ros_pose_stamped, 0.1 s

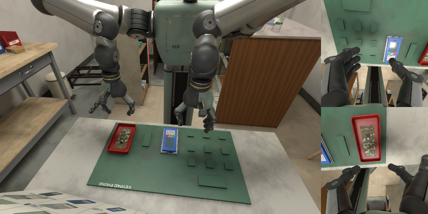R 411 -281 115, 0 0 -100, -7 -100 0, 65, tips 0 -43 141, 23 102 129, 0 40 142, -23 102 129. L 486 8 139, 0 0 -100, -7 -100 0, 69, tips 0 45 145, 23 -42 147, 0 -42 147, -23 -42 147. Base. Camera 917 -84 543, -79 -4 -62, -5 100 0
right_pose: {position: {x: 0.4112, y: -0.2805, z: 0.1155}, orientation: {x: -0.999, y: 0.033, z: 0.001, w: 0.000}}
right_gripper: {position: 0.0653}
right_thumb: {thumb_x: 0.0000, thumb_y: -0.0432, thumb_z: 0.1413}
right_index: {index_x: 0.0230, index_y: 0.1023, index_z: 0.1292}
right_middle: {middle_x: 0.0000, middle_y: 0.0398, middle_z: 0.1423}
right_ring: {ring_x: -0.0230, ring_y: 0.1022, ring_z: 0.1294}
left_pose: {position: {x: 0.4864, y: 0.0079, z: 0.1389}, orientation: {x: 0.999, y: -0.033, z: -0.001, w: 0.000}}
left_gripper: {position: 0.0693}
left_thumb: {thumb_x: 0.0000, thumb_y: 0.0446, thumb_z: 0.1446}
left_index: {index_x: 0.0230, index_y: -0.0423, index_z: 0.1468}
left_middle: {middle_x: 0.0000, middle_y: -0.0423, middle_z: 0.1466}
left_ring: {ring_x: -0.0230, ring_y: -0.0425, ring_z: 0.1467}
base: {forward: 0.0000, left: 0.0000, turn_left: 0.000}

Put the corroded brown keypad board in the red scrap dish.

right_pose: {position: {x: 0.4083, y: -0.2831, z: 0.1247}, orientation: {x: -0.999, y: 0.032, z: 0.004, w: -0.001}}
right_gripper: {position: 0.0697}
right_thumb: {thumb_x: 0.0000, thumb_y: -0.0446, thumb_z: 0.1438}
right_index: {index_x: 0.0230, index_y: 0.1024, index_z: 0.1291}
right_middle: {middle_x: 0.0000, middle_y: 0.0433, middle_z: 0.1458}
right_ring: {ring_x: -0.0230, ring_y: 0.1023, ring_z: 0.1293}
left_pose: {position: {x: 0.4867, y: 0.0078, z: 0.1389}, orientation: {x: 0.999, y: -0.033, z: -0.001, w: 0.000}}
left_gripper: {position: 0.0699}
left_thumb: {thumb_x: 0.0000, thumb_y: 0.0445, thumb_z: 0.1446}
left_index: {index_x: 0.0230, index_y: -0.0426, index_z: 0.1468}
left_middle: {middle_x: 0.0000, middle_y: -0.0427, middle_z: 0.1467}
left_ring: {ring_x: -0.0230, ring_y: -0.0429, ring_z: 0.1467}
base: {forward: 0.0001, left: 0.0000, turn_left: 0.000}
